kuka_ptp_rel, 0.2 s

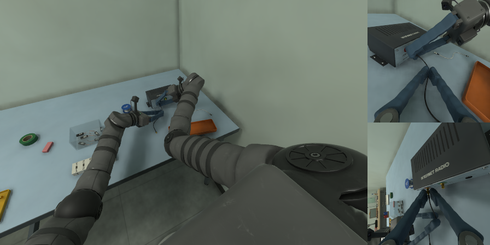R joints 53 -12 57 77 142 124 -63, 713 -293 47, 57 55 -61, -9 -70 -71, 7. L joints 47 -16 -30 44 -127 58 -73, 652 -268 27, 21 -89 -40, -95 -29 14, 0. Camera 87 -45 577, 57 -38 -73, -56 -83 0

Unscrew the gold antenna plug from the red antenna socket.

R: PTP_REL {A1 -2.12, A2 -2.79, A3 -8.68, A4 3.83, A5 -7.40, A6 -5.46, A7 2.42}
R: GRIP(4.3)
L: GRIP(0.2)
